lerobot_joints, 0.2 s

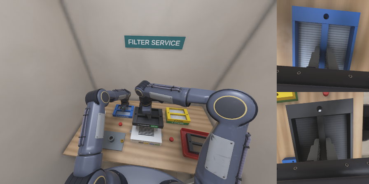R joints -21 39 25 88 -38 83 -32, 424 -15 1030, 0 -21 -98, -100 0 0, 13. L joints 1 64 2 64 -40 60 -67, 612 234 811, 0 21 -98, 100 1 0, 13. Torso joints 516. Base. Camera 58 11 1539, 75 10 -65, 13 -99 0
{"right_j1.pos": -21.1, "right_j2.pos": 39.1, "right_j3.pos": 25.1, "right_j4.pos": 88.4, "right_j5.pos": -38.1, "right_j6.pos": 83.4, "right_j7.pos": -31.6, "right_grip.pos": 12, "left_j1.pos": 0.9, "left_j2.pos": 63.5, "left_j3.pos": 1.8, "left_j4.pos": 63.9, "left_j5.pos": -40.0, "left_j6.pos": 59.7, "left_j7.pos": -66.5, "left_grip.pos": 12, "t1.pos": 516.3, "forward.pos": 0.0, "left.pos": 0.0, "turn_left.pos": 0.0}

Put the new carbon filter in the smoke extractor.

{"right_j1.pos": -21.0, "right_j2.pos": 39.4, "right_j3.pos": 24.9, "right_j4.pos": 88.8, "right_j5.pos": -38.3, "right_j6.pos": 82.7, "right_j7.pos": -31.4, "right_grip.pos": 6, "left_j1.pos": 0.9, "left_j2.pos": 63.5, "left_j3.pos": 1.9, "left_j4.pos": 63.9, "left_j5.pos": -40.0, "left_j6.pos": 59.7, "left_j7.pos": -66.5, "left_grip.pos": 7, "t1.pos": 516.5, "forward.pos": 0.0, "left.pos": 0.0, "turn_left.pos": 0.0}
